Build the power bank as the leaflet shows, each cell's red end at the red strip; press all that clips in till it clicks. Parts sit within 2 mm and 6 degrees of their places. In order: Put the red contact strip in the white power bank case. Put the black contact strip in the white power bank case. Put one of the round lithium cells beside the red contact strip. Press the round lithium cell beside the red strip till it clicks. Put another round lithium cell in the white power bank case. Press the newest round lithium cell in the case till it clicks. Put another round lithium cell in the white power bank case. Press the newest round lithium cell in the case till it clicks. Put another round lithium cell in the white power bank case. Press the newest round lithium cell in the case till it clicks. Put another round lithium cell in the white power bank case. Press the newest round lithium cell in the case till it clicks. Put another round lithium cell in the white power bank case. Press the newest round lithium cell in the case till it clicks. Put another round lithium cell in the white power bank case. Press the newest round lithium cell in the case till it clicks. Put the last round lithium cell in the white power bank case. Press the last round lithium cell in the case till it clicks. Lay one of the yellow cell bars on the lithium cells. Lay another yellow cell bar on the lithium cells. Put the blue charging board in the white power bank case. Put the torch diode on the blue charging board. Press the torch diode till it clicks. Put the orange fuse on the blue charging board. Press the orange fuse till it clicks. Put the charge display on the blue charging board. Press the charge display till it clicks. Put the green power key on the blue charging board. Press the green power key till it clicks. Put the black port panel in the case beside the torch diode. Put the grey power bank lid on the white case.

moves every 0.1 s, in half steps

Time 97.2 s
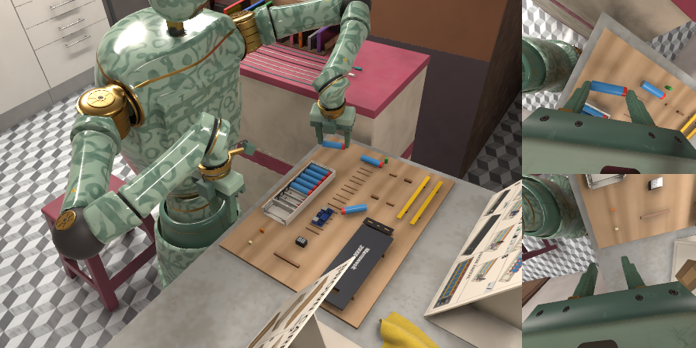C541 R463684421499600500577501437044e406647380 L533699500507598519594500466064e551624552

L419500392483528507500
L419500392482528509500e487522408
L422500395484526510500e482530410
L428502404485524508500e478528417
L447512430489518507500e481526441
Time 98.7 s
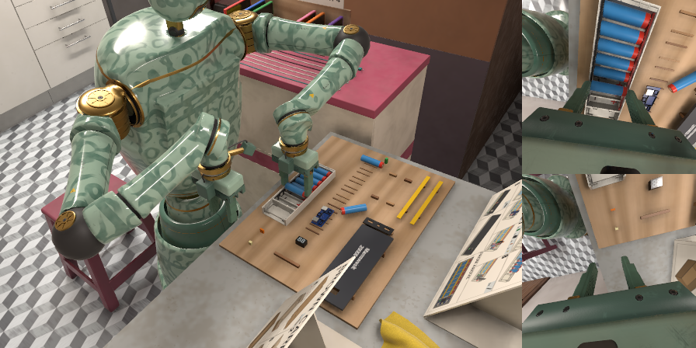C541 R463684421499600500577501437044e406647380 L505705464500600500577500436064e545635521

L500510500
L499504502
hold
hold
hold
L500500500500500500510
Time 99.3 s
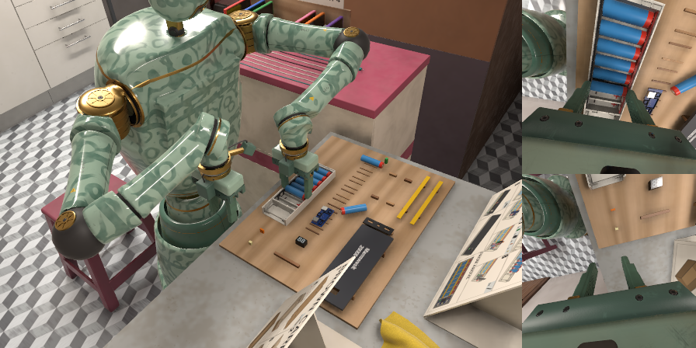C541 R463684421499600500577501437044e406647380 L505708464500600500577500436064e545636521

L500500500500500500505
hold
hold
hold
hold
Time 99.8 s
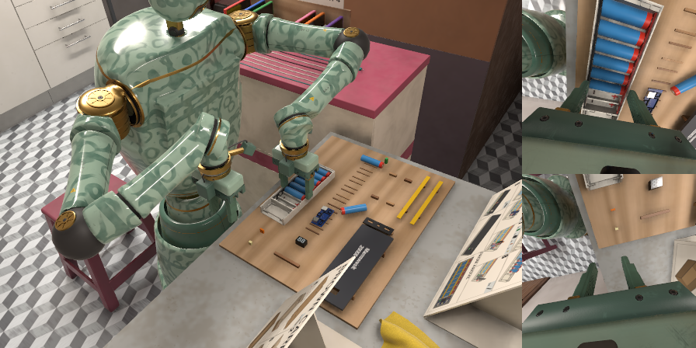C541 R463684421499600500577501437044e406647380 L505708464500600500577500436069e545637521

L500498500500500500475
hold
hold
L497500501
L497502501
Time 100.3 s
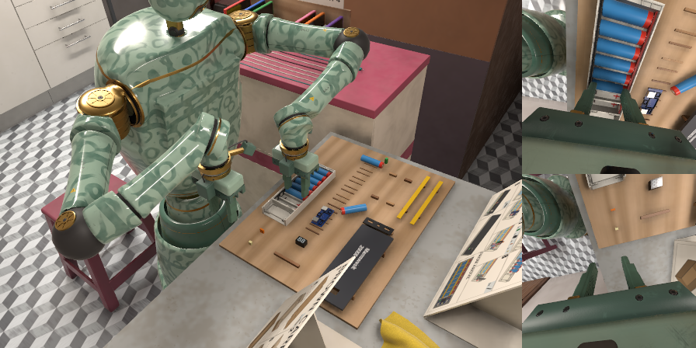C541 R463684421499600500577501437044e406647380 L505708464500600500577500436044e545636521

L499508502
L499514502
L500518500
L500522500
hold
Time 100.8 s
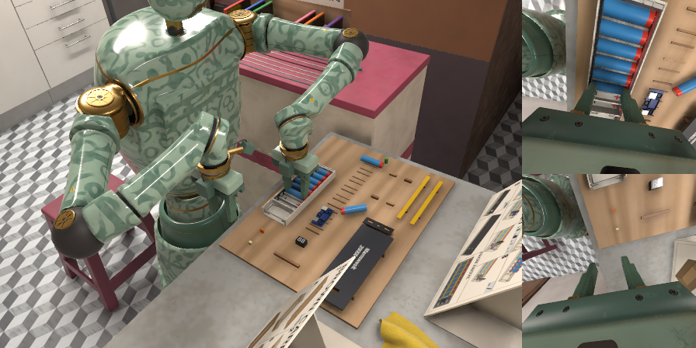C541 R463683421499600500577501437044e406647380 L505708464500600500577500436043e545637520

L502516501
L502504501
L502490501
L502478501
L499478502
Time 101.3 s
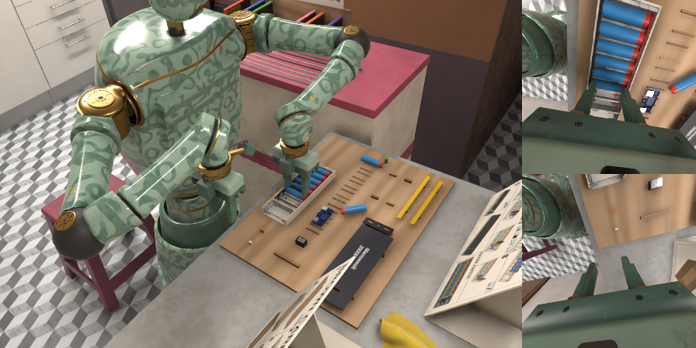C541 R463684421499600500577501437044e406647380 L505706464500600500577500436044e545635521

hold
hold
hold
L497484501
L497468501
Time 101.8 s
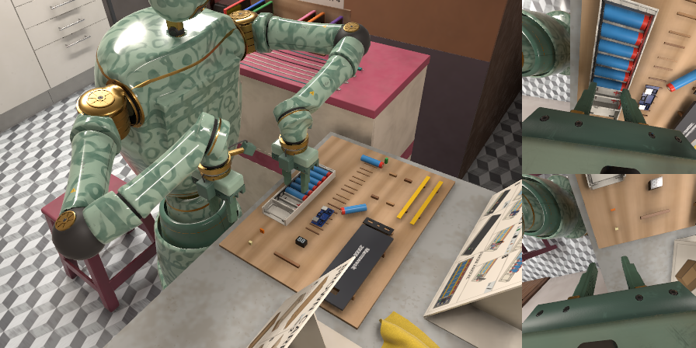C541 R463684421499600500577501437044e406647380 L505703464500600500577500436044e545634521

L500464500
L500468500
L500480500
hold
hold
hold
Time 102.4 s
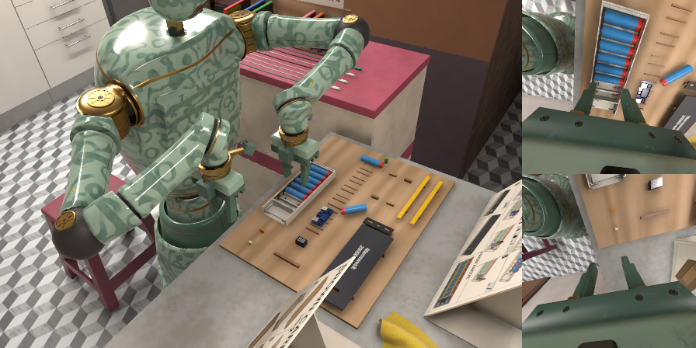C541 R463684421499600500577501437044e406647380 L505697464500600500577500436044e545629521

hold
R499498502e503504499 L499498502e502504501
Re504504495 Le504506499
R500498500e507504492 Le507506498
Re507504492 L500498500e508506496
R497498501e509504490 Le508506496
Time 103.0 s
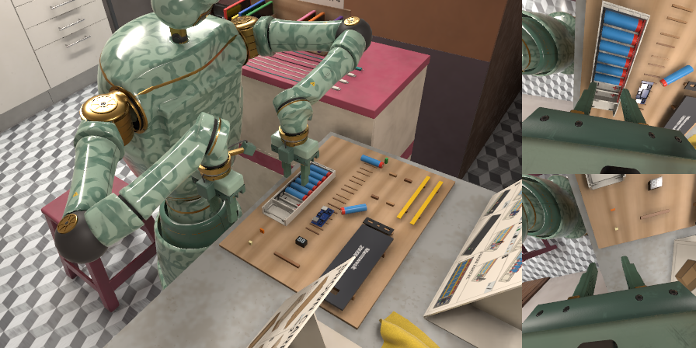C541 R464683421499600500577501437044e408648379 L505697464500600500577500436044e546631521

Re509504490 L497496501e508508496
Re511506491 Le508510496
Re511506491 Le508510496
Re511506491 Le508510496
R498500499e511506491 Le508510496
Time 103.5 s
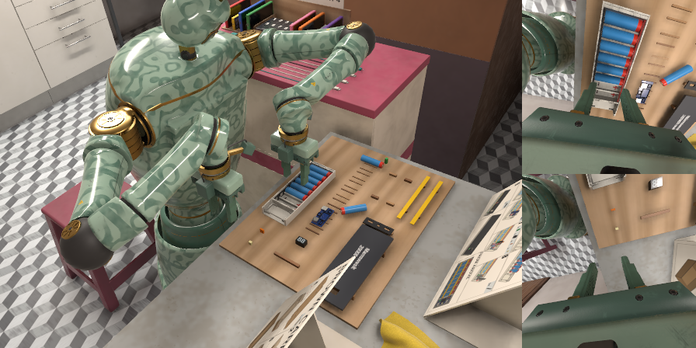C541 R463683421500600500577501437044e410649376 L505697464500600500577500436044e548633520

Re511508491 L499500502e508510494
Re513508492 Le508512494
R499500502e509502492 L500500500e506512495
Re501492496 Le504510495
R497500501e496486499 L497500501e503506497
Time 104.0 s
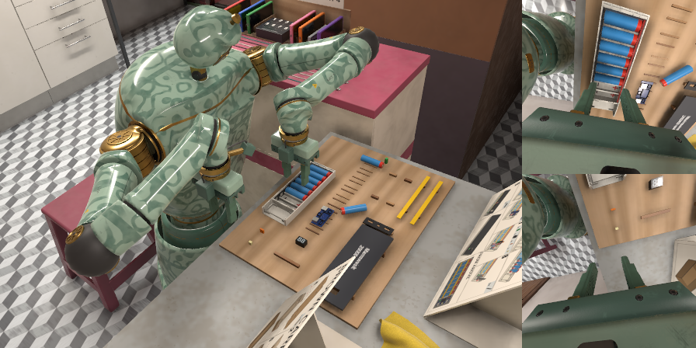C541 R464683421500600500578501437044e412650374 L505697464500600500577500436044e550636519

R497502501e494488500 Le503506499
R500502500
hold
hold
hold
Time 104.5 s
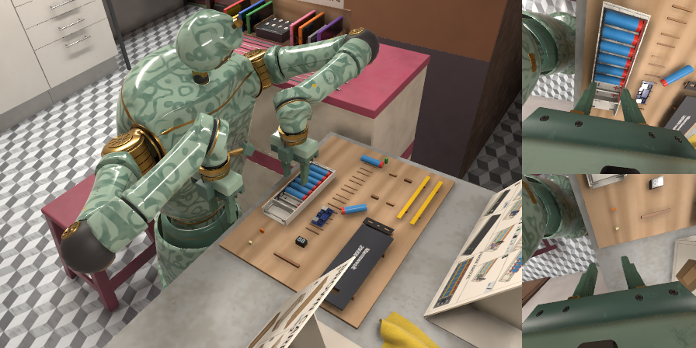C541 R463683421500600501578501437044e412648374 L505697464500600500577500436044e550637518

R510492503500510500534 L505480510
R522486509500522500500 L511460525500498500500
R550488520500544500500 L527454555
R578494527498566499500 L542460580
R595498532498580499500 L554472595
